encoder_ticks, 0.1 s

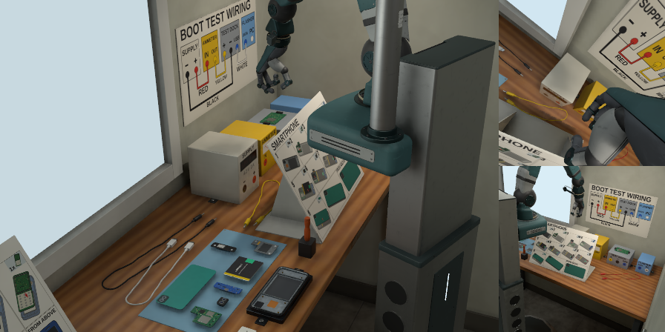R joints 3 12 132 26 -13, 416 -11 1142, -43 -11 -89, 89 13 -44, 17, tips 17 24 107, 17 69 108, 7 44 74. Torso joints 835. Base. Camera -763 1199 1755, 66 -61 -45, -69 -72 -4
2081,2184,3544,2340,1903,17,17,24,107,17,69,108,7,44,74,835,0,0,2048

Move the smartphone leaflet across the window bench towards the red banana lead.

2055,2146,3601,2307,1769,17,17,25,107,16,70,108,7,44,74,835,0,0,2048
